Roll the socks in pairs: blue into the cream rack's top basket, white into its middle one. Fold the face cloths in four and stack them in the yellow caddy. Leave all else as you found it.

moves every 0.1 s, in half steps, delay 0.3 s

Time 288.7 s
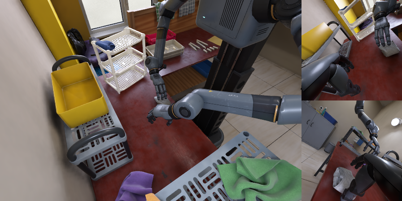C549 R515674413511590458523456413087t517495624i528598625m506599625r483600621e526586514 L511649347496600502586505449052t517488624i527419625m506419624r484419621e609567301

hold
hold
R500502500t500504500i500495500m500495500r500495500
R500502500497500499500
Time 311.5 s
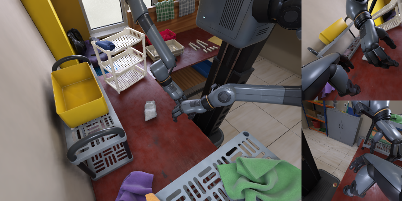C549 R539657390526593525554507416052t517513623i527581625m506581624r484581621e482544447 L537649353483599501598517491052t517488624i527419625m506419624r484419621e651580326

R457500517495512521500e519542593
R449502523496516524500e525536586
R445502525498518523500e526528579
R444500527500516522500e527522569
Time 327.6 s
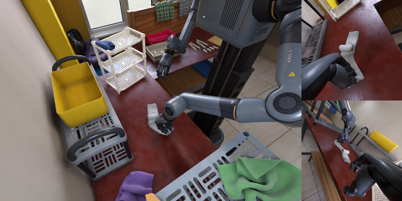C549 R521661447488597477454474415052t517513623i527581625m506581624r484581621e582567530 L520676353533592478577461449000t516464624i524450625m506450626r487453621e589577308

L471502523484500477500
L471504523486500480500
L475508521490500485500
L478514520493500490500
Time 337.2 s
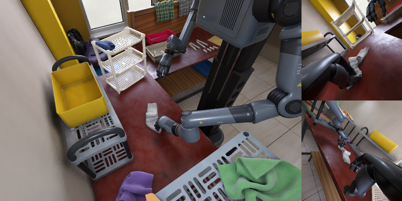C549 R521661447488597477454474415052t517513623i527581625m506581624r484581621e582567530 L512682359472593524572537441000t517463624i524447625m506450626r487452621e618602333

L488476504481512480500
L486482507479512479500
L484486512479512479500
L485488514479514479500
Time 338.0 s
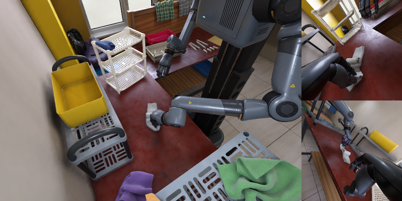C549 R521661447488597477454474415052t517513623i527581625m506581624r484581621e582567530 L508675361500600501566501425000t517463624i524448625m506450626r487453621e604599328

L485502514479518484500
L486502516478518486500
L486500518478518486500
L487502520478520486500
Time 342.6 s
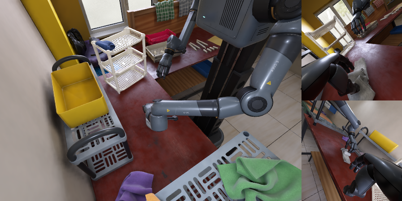C549 R521661447488597477454474415052t517513623i527581625m506581624r484581621e582567530 L499675374490595529532531411045t517484624i526422625m506422624r485422621e588600334

L500484500
L503478496500494500500
L505476491500486500500
L510484484500480500500
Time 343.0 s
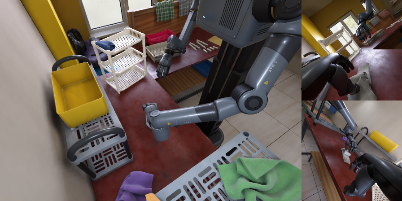C549 R521661447488597477454474415052t517513623i527581625m506581624r484581621e582567530 L498673376483587547530550419046t517485624i526422625m506422624r485421621e587601337

L515494477500474500500e558504487
L518502473500472500500
L518502473500472500500
L517502471500474500500
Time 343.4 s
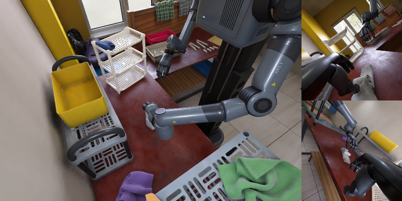C549 R521661447488597477454474415052t517513623i527581625m506581624r484581621e582567530 L499669373478587545539550422046t517485624i526422625m506422624r485421621e597602334

L517504471500476500500
L515504477498480501500
L510502484498484501500
L505500493
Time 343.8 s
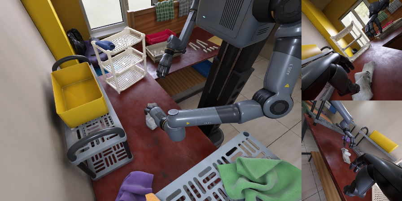C549 R521661447488597477455474415052t517513623i527581625m506581624r484581621e582567530 L502670368471587540553550431046t517485624i526422625m506422624r485421621e606603334

hold
L500502500
hold
hold
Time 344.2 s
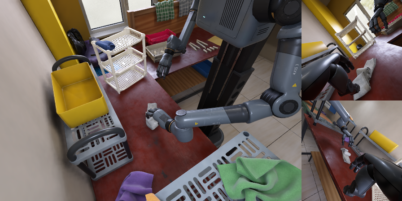C549 R521661447488597477455474415052t517513623i527581625m506581624r484581621e582567530 L505670364466587536560549437046t517485624i526422625m506422624r485421621e613603334

L501508497
L501518497
L499528498
L497534499
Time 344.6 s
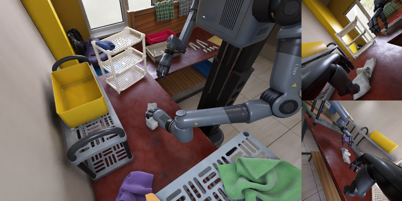C549 R521661447488597477454474415052t517513623i527581625m506581624r484581621e582567530 L505670364466587536560549437046t517485624i526422625m506422624r485421621e613603334

L496530502
L498522505
L499512503
hold
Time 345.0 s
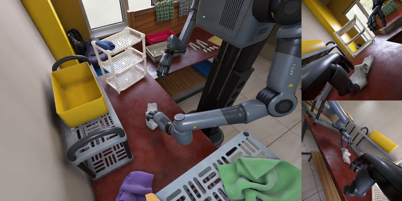C549 R521661447488597477454474415052t517513623i527581625m506581624r484581621e582567530 L505676363466587536560549437046t517485624i526422625m506422624r485421621e610604336

hold
hold
L498502501t500494500i500505500m500505500r500505500
L498504501
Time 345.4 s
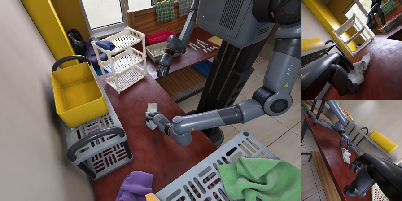C549 R521661447488597477454474415052t517513623i527581625m506581624r484581621e582567530 L504679364466587536560549437046t517484624i526422625m506422624r485421621e608605338

L499504503t500494500i500505500m500505500r500505500
L499502503t500495500i500505500m500505500r500505500
L498502501i500505500m500505500r500505500
L498502501t500496500i500505500m500505500r500505500
L498502501t500496500i500505500m500505500r500505500
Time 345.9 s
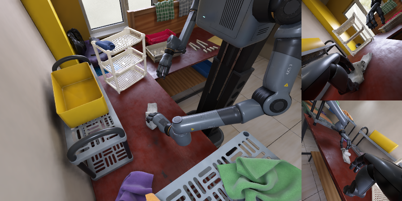C549 R521661447488597477454474415052t517513623i527581625m506581624r484581621e582567530 L504680364466587536560549437034t517478624i526427625m506427624r485427621e608605338

L498504501t500495500i500505500m500505500r500505500
L496504502i500505500m500505500r500505500
Lt499495500i500505500m500505500r500505500
L499502503t499495500i500505500m500505500r500505500
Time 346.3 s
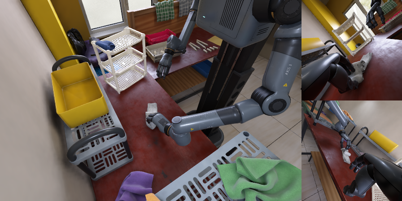C549 R521661447488597477454474415052t517513623i527581625m506581624r484581621e582567530 L504680364466587536560549437025t517474624i525433625m506433624r486432621e607605338

L499502503t500495500i499505500m500505500r500505500
L499502503t500495500i499506500m500505500r500505500
L498502501t500495500i499506500m500505500r500505500
L498502501t500494500i499506500m500505500r500505500
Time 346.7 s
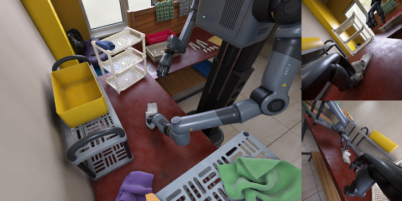C549 R521661447488597477454474415052t517513623i527581625m506581624r484581621e582567530 L503681365466587536560549437014t517469624i525439625m506439625r486438621e607605339

Lt500494500i499506500m500505500r500505500
Lt500494500i499507499m500505500r500506500
Lt500493499m500506499r500506500
Lt500492499m500506499r500505500
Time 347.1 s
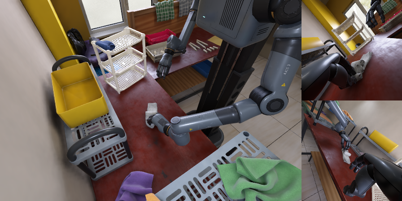C549 R521661447488597477454474415052t517513623i527581625m506581624r484581621e582567530 L503681365466587536560549437000t517462624i524446625m506445625r487445621e606605339

Lt501488496i499508497m500503498
Lt502481493i499512495m500505497
Lt503475490i499515494m500508496
L501496502m500508496
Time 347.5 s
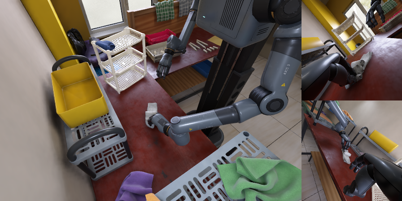C549 R521661447488597477454474415052t517513623i527581625m506581624r484581621e582567530 L503681365466587536560549437000t516462625i524448626m506448626r487451621e606605339

L499488503t503476491
L498476505498502496500
L494466510492504493500
L493464512485508487500
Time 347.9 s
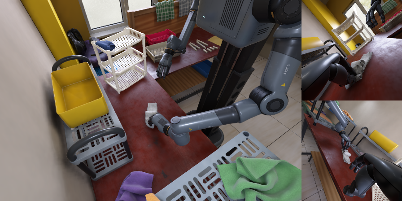C549 R521661447488597477454474415052t517513623i527581625m506581624r484581621e582567530 L503681365466587536560549437000t516461625i524448625m506448625r487452621e607605339

L493470517480512483500e484478459
L492478515477512480500
L491484513477514480500
L493488512475514481500
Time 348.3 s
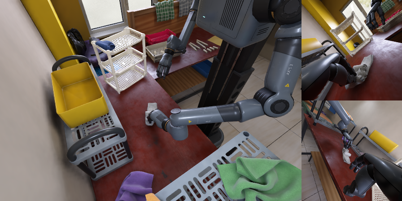C549 R521661447488597477455474415052t517513623i527581625m506581624r484581621e582567530 L502675367472591532560542432000t516461625i524448625m506448625r487452621e607603335

L495490512475512481500
L495490512474512484500
L495492512474514484500
L495496512474514484500
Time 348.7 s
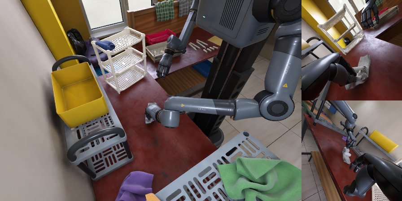C549 R521661447488597477454474415052t517513623i527581625m506581624r484581621e582567530 L501671369488598517557521421000t516461625i524448625m506448625r487452621e601599329

L496498511474512484500
L495498513473512486500
L495500513473514486500
L496500511479510490500
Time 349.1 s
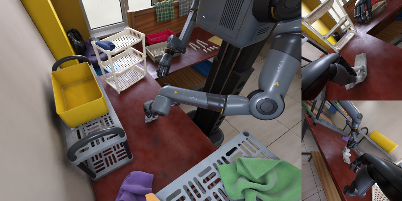C549 R521661447488597477454474415052t517513623i527581625m506581624r484581621e582567530 L500670371502600498550498414000t516461625i524448625m506448625r487452621e592598328

L497498504489504496500
L500500500497502499500
L502500499
hold
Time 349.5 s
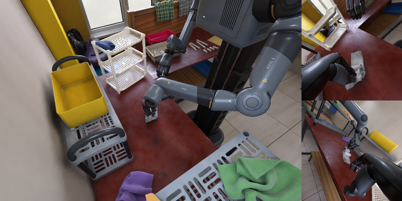C549 R521661447488597477454474415052t517513623i527581625m506581624r484581621e582567530 L500670373510597479542477412000t516461625i524448625m506448625r487452621e582596331

hold
L499502507488504495500
L495502513478510491500
L493502517475512490500
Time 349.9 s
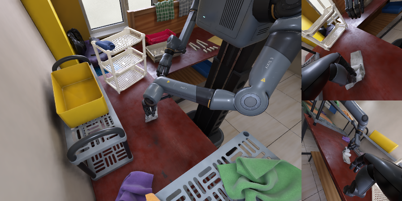C549 R521661447488597477454474415052t517513623i527581625m506581624r484581621e582567530 L500670373510597479541476412000t516461625i524448625m506448625r487452621e582596331

L495502516474512488500
L495502518473512491500
L497502517473512491500
L496504515473512491500
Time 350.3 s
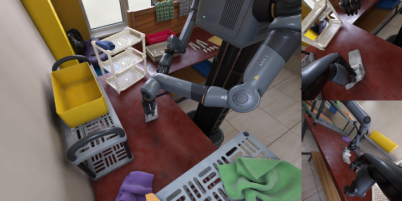C549 R521661447488597477454474415052t517513623i527581625m506581624r484581621e582567530 L499670375515592463533461414000t516460625i524448625m506448625r487452621e573595335

L496506515472512494500
L495508518472512494500
L495510518472512494500
L497510517475514495500
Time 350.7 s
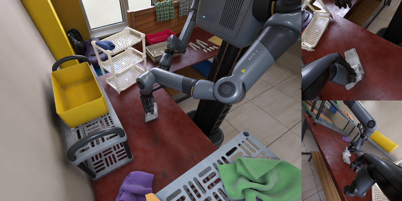C549 R521661447488597477454474415052t517513623i527581625m506581624r484581621e582567530 L498671377517583447524444421000t516460625i524448625m506448625r487452621e567593341

L498510514476512496500
L499506507484508499500
hold
hold
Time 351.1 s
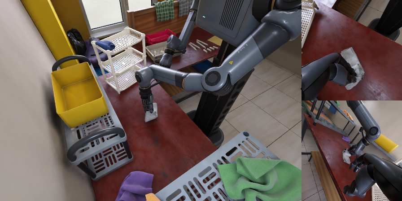C549 R521661447488597477454474415052t517513623i527581625m506581624r484581621e582567530 L498672380515569430513428432000t516460625i524448625m506448625r487452621e559591351

L500500500
hold
L500500509500504500500
L499498516500506500500
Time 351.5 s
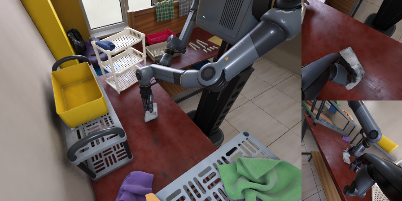C549 R521661447488597477454474415052t517513623i527581625m506581624r484581621e582567530 L497673381513564424511423437000t516460625i524448625m506448625r487452621e558591355

L501498520500508500500
L501500520499510498500
L501504520500510500500
L501506515500510500500
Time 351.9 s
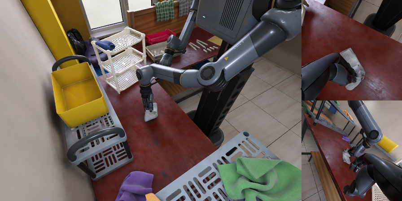C549 R521661447488597477454474415052t517513623i527581625m506581624r484581621e582567530 L497673383511564424509423437000t516460625i524448625m506448625r487452621e557591356

L500504509
hold
hold
hold
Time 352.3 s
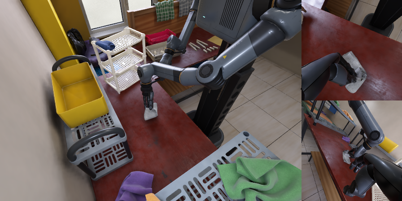C549 R521661447488597477454474415052t517513623i527581625m506581624r484581621e582567530 L497674387505564423504423436000t516460625i524448625m506448625r487452621e557591359

L501502502514500502500t503480492i499512495m500505497r500498500
L501502506528500502500t502495497i500497500m500495499r499489501
L502500504534500501500t501512499i501485500m500485500r498479500
L501500502534500501500t501518499i502481499m500480500r498479500
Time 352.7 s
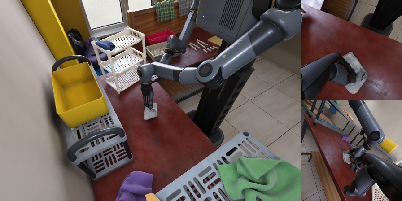C549 R521661447488597477454474415052t517513623i527581625m506581624r484581621e582567530 L497674387505565424504424435000t516460625i524448625m506448625r487452621e557591359

L499498503532500502500t501521500i502481499m500485500
L500498504532498502500t500512500i501490499
L499498503532498502500t500504500i500497500r500498500
L501498502532500502500
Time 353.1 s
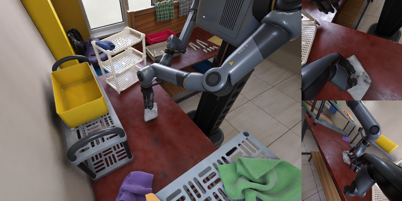C549 R521661447488597477455474415052t517513623i527581625m506581624r484581621e582567530 L497674389504581442505442419022t517472624i525434625m506432625r486432621e561593350

L499496503532500502500
L501496502534500501500
L500496500534500501500
L500494500532500502500
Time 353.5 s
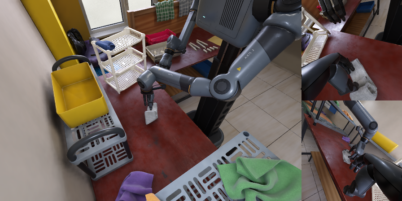C549 R521661447488597477454474415052t517513623i527581625m506581624r484581621e582567530 L497674390502593463506463407035t517479623i526428625m506428625r485428621e566594344

L498484496530500501500
L500478496527500500500
L500484496516500501500
hold
